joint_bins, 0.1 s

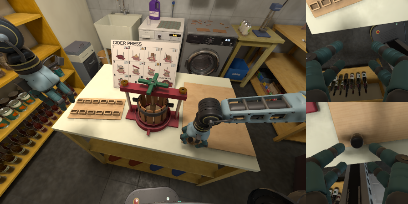R joints 103 60 -124 134 -102 69 8, 331 -197 897, -1 0 -100, -40 -92 0, 37, tips 19 -27 131, 19 27 131, -19 27 131, -19 -27 131. L joints 104 69 -85 112 -79 105 -70, 421 299 1105, 0 0 -100, -40 -91 0, 43, tips 19 30 131, 19 -30 131, -19 -29 131, -19 29 131. Torso joints 725. Base. Head -4 50. Camera 130 -5 1421, 64 -5 -77, -7 -100 0

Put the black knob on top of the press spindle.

124 126 127 126 124 125 130 86 128 128 128 128 128 128 128 128 128 128 128 128 128 128 128 128 128 128 128 99 128 128 128 128 128 128 128 128 128 128 128 128 128 128 128 128 128 128
